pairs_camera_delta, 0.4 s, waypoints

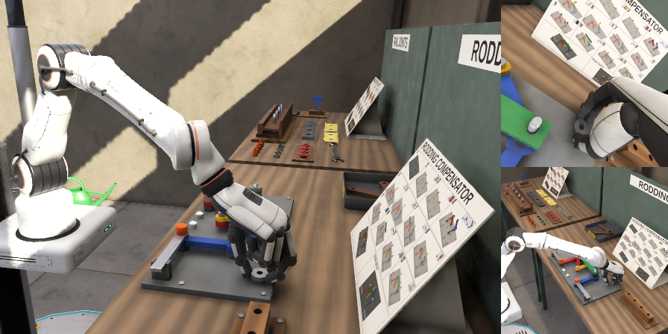R 19 207 831, -2 95 31, 98 7 -17, 27, tips 22 41 176, 33 89 178, 9 90 178, -14 57 89, -30 56 80. Base. Camera 1341, 2 -95 -31

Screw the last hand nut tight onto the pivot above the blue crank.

position x=+1 y=-52 z=-15 rotation rx=-0.1 ry=+0.0 rz=-0.1 grip=-15 thumb thumb_x=+1 thumb_y=+16 thumb_z=-4 index index_x=-1 index_y=-7 index_z=-2 middle middle_x=+0 middle_y=-8 middle_z=-3 ring ring_x=+0 ring_y=+1 ring_z=-7 little little_x=+0 little_y=+2 little_z=-4
